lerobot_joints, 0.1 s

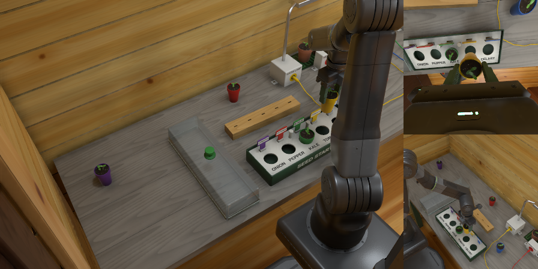R joints 29 26 99 0 54 -30, 388 -257 207, 1 -1 -100, 2 -100 1, 52. Torso joints 470. Base. Camera -254 555 1077, 61 -31 -73, -51 -86 -6
{"j1.pos": 28.9, "j2.pos": 26.1, "j3.pos": 99.2, "j4.pos": -0.1, "j5.pos": 54.1, "j6.pos": -29.7, "grip.pos": 47, "t1.pos": 470.4, "forward.pos": 0.0, "left.pos": 0.0, "turn_left.pos": 0.0}

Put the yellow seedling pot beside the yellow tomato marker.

{"j1.pos": 29.2, "j2.pos": 30.7, "j3.pos": 102.4, "j4.pos": -0.3, "j5.pos": 46.6, "j6.pos": -29.9, "grip.pos": 45, "t1.pos": 470.4, "forward.pos": 0.0, "left.pos": -0.2, "turn_left.pos": 0.0}
